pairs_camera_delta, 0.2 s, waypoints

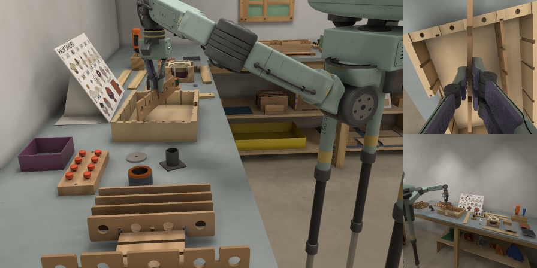R -136 -146 1147, 2 93 38, -97 -7 23, 5. Base. Camera 455, -1 -93 -38

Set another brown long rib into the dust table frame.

position x=-4 y=-19 z=+50 rotation rx=+0.4 ry=-6.2 rz=-2.0 grip=-5 | base forward=+0 left=+0 turn_left=+0.0
